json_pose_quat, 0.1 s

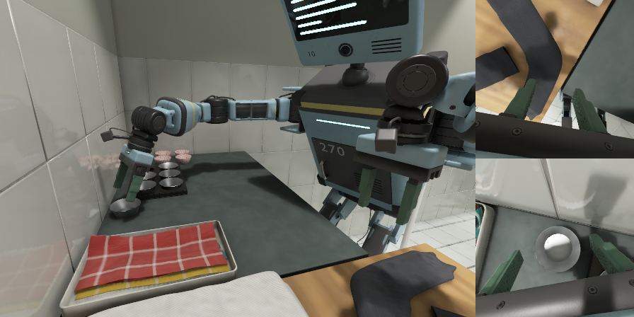R 749 -280 72, 42 5 -90, 12 -99 0, 99. L 421 237 162, 0 0 -100, -10 -100 0, 55. Base. Camera 836 367 357, -57 -77 -30, -81 59 3
{"right": {"position": [0.749, -0.280, 0.072], "rotation": [0.011, -0.974, -0.058, -0.218], "gripper": 0.099}, "left": {"position": [0.421, 0.237, 0.162], "rotation": [0.002, -0.999, 0.049, -0.002], "gripper": 0.055}, "base": [0.000, 0.000, 0.000]}

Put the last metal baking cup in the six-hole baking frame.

{"right": {"position": [0.751, -0.279, 0.065], "rotation": [0.011, -0.974, -0.058, -0.219]}, "left": {"position": [0.421, 0.237, 0.163]}}
